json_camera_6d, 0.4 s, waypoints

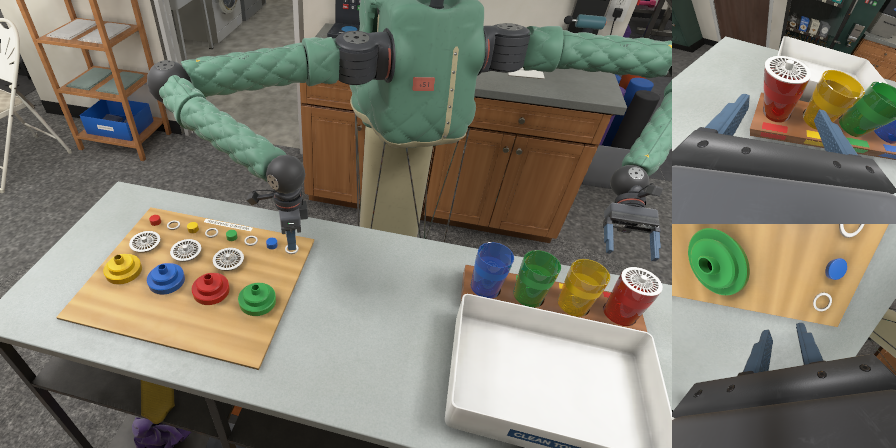R -116 40 1226, -1 74 67, -17 -67 73, 35. L 729 68 1172, -24 86 -44, -97 -18 18, 92. Base. Camera 987, 1 -74 -67
{"right": {"position": [-0.116, 0.040, 1.226], "rotation": [-0.986, 0.106, -0.128, -0.166, -0.666, 0.728], "gripper": 0.035}, "left": {"position": [0.729, 0.068, 1.172], "rotation": [-0.078, -0.472, -0.878, -0.968, -0.176, 0.181], "gripper": 0.092}, "base": [0.000, 0.000, 0.000]}

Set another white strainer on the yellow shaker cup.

{"right": {"position": [-0.217, 0.038, 1.250], "rotation": [-0.986, 0.103, -0.129, -0.165, -0.666, 0.727], "gripper": 0.035}, "left": {"position": [0.729, 0.068, 1.172], "rotation": [-0.077, -0.472, -0.878, -0.968, -0.177, 0.180], "gripper": 0.092}, "base": [0.000, 0.000, 0.000]}
